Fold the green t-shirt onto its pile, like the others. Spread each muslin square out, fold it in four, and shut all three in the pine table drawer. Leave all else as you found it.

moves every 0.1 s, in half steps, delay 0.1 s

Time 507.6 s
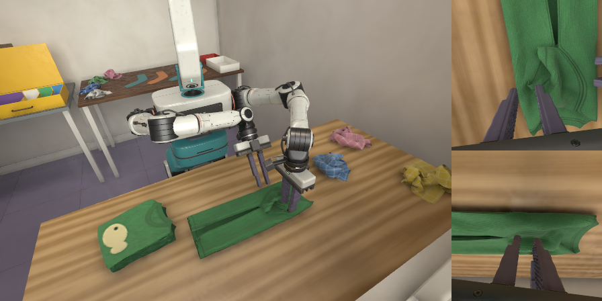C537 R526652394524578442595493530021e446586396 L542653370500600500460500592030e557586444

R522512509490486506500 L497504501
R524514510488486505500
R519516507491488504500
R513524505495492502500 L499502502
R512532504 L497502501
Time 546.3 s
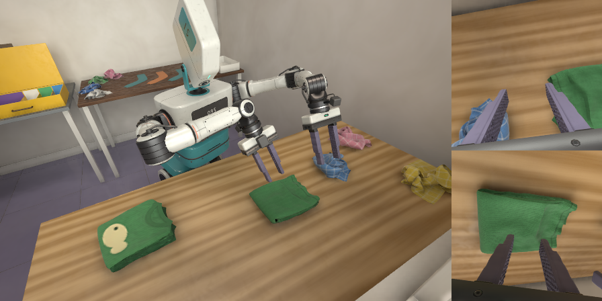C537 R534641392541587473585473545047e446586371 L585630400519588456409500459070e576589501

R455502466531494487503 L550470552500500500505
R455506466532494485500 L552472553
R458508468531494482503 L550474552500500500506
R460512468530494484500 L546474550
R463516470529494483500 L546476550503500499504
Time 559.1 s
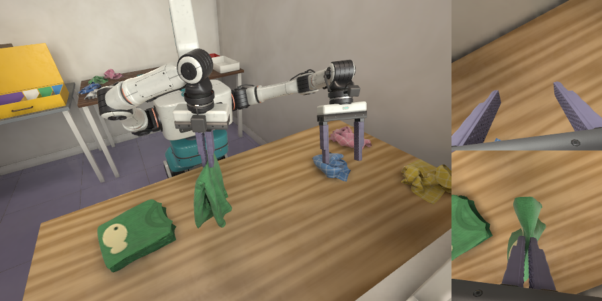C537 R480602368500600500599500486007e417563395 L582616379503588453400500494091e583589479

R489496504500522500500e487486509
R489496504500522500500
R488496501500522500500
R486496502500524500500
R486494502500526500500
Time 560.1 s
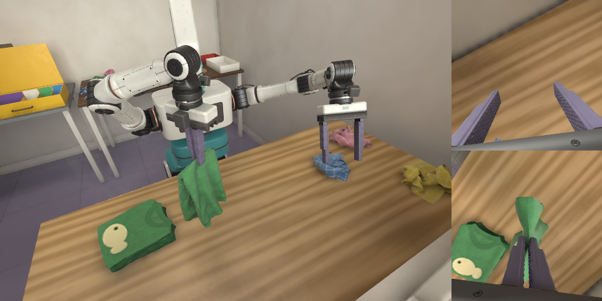C537 R473600369500600500582500443007e409559397 L582616379503588453400500494091e583589479

R480496503500534500500
R480496503500534500500e481488511
R480496503500534500500
R480496503500534500500
R479498503500536500500
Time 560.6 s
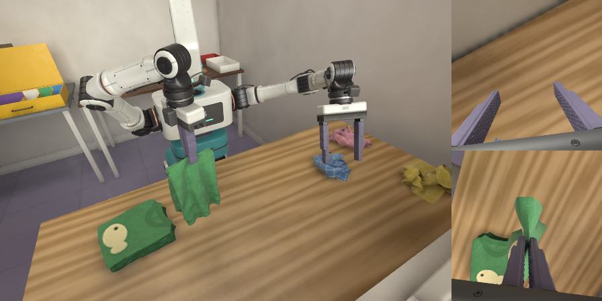C537 R468599370500600500560500420007e404556399 L582616379503588453400500494091e583589479

R479498503500536500500
R479498503500536500500
R480498503502536501500
R478500504502536501500
R478500504500536500500e478490513
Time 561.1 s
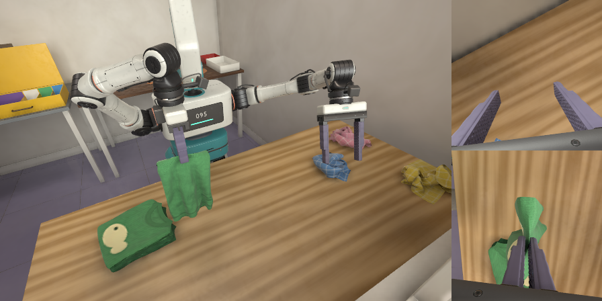C537 R463599371500600500530500405007e398555401 L582616379503588453400500494091e583589479

R478500504501536498500
R478500504503536499500
R479500503503534499500
R479500503503534499500
R478500504502534501500
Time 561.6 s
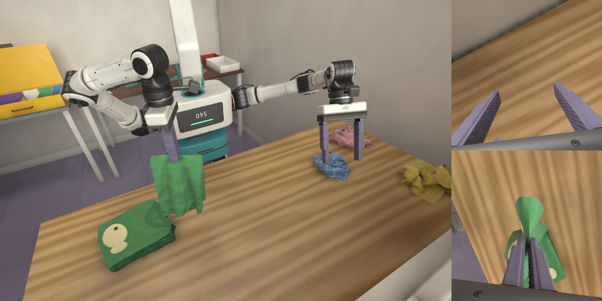C537 R456599372501600502496502400007e392554403 L582616379503588453400500494091e583589479

R479502505502534501500
R480502503503532499500
R479502503503532499500
R479502503502532501500
R480502503502530501500
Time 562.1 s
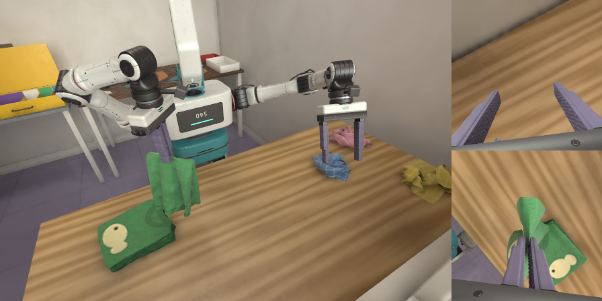C537 R451599373502600503465504406007e386553405 L582616379503588453400500494091e583589479

R482502504501530498500
R480502503501528498500
R481502502503526499500
R483502503502526501500
R483504503502526501500
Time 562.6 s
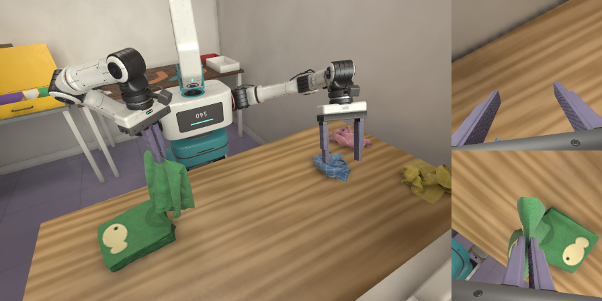C537 R445600374504600504441506420007e380553407 L582616379503588453400500494091e583589479

R483502503502524501500e479508501
R486502502501522498500e479514494
R486504502500522500500e479516492
R486504502502520501500
R487502503502518501500
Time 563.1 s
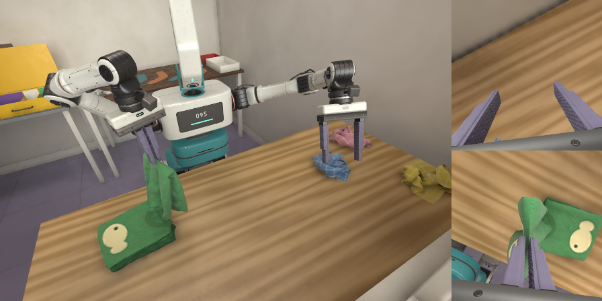C537 R441601374505600504424506435007e375556407 L582616379503588453400500494091e583588479

hold
R497500501500504500500
hold
hold
hold
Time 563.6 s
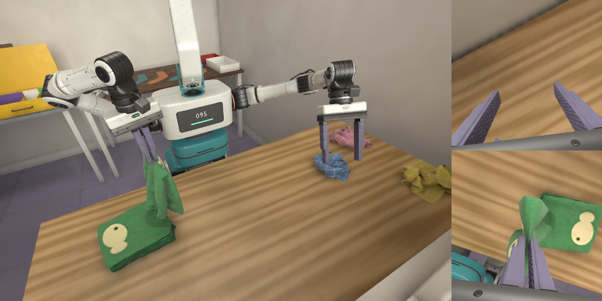C537 R439601375505600504419507442007e373556407 L582616379503588453400500494091e583588479

hold
hold
hold
hold
hold
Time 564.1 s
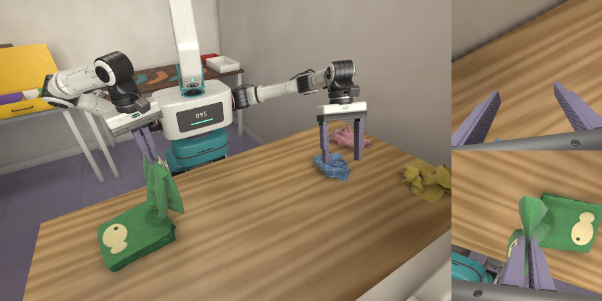C537 R439601375505600504419507442007e373556407 L582616379503588453400500494091e583588479

hold
hold
hold
hold
hold
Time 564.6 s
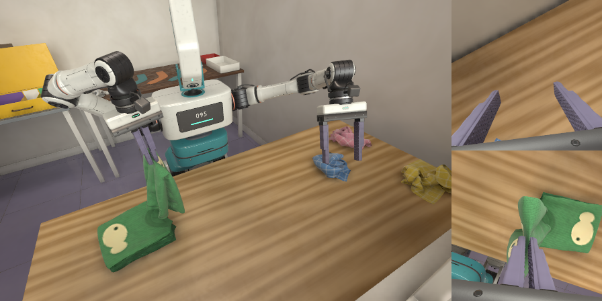C537 R439601375505600504419507442007e373556407 L582616379503588453400500494091e583588479

hold
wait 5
R509504505501500498500
R517508511502500496500
R520512514503500495500
R520512514504500496500
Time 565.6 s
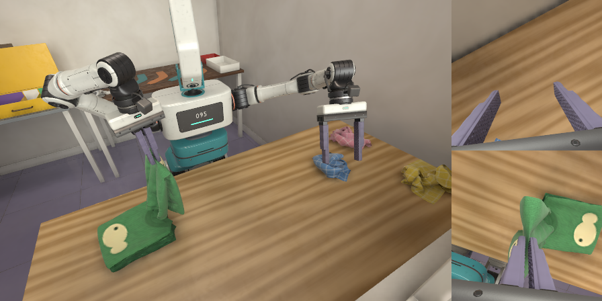C537 R441602376506600505419508442007e374556407 L582616379503588453400500494091e583588479

R516514513504500496500
R513516509504500493500
R506516505505500491500
R498518499506500492500
R490518493506500492500
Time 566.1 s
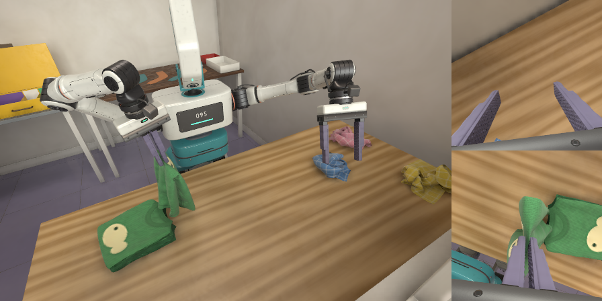C537 R445606379512599508420515442007e372559406 L582616379503588453400500494091e583588479

R485520490507500490500
R480522486508500488500
R477522484508500488500
R475522483507500490500
R475522483507500490500
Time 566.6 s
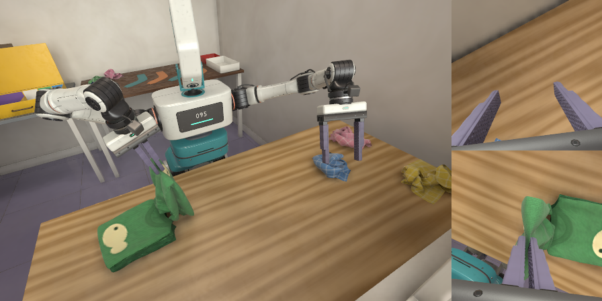C537 R441611376520597515421525443007e364566404 L582616379503588453400500494091e583588479

R476522481507500490500
R474522480507500490500
R472524479507500490500e479524503
R470524480507500490500
R470522480507502490500
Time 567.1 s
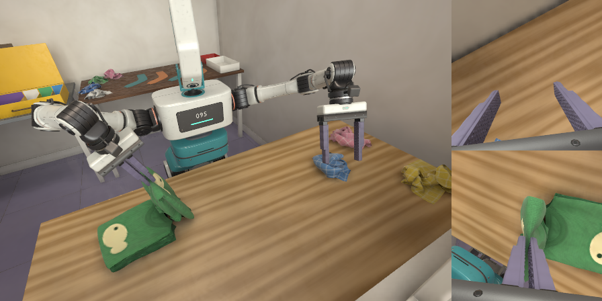C537 R433618370530593522425538446006e358574403 L582616379503588453400500494091e583589479

R469524477507502490500
R469526477507500490500
R471526478507500490500
R471526478506500492500e488534492
R469526477506500492500
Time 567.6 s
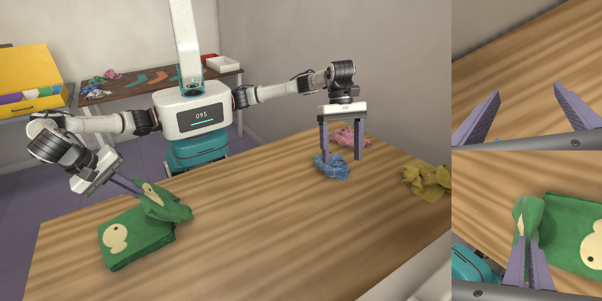C537 R426624365539588528428547449006e352582403 L582616379503588453400500494091e583589479

R469528477507500490500
R471526478507500490500
R471526478506500492500
R471528481506500492500
R471528481506500492500
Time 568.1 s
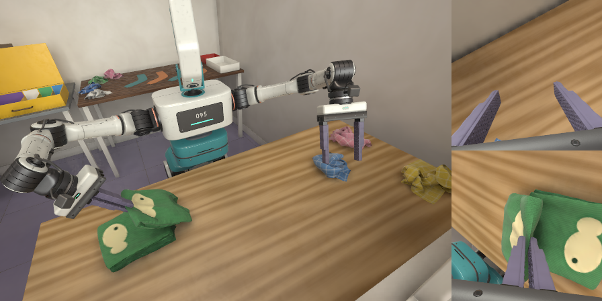C537 R417632358547582534433558453006e350590401 L582616379503588453400500494091e583589479

R472526479505500491500
R474528480505500491500
R475528483505500494500
R475526483505500494500
R478526482505500494500
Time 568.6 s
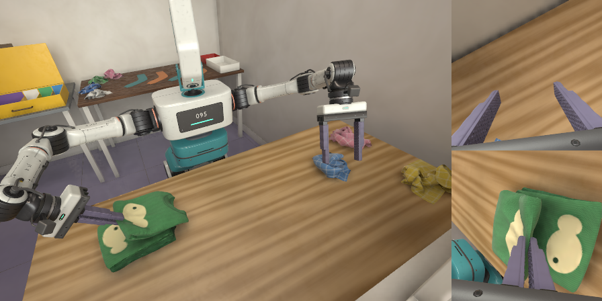C537 R409640353553575538439566456006e351594399 L582616379503588453400500494091e583589479

R477526484505500494500
R479524485503500495500
R480522486503500495500
R482520486504500496500
R482520486504500496500
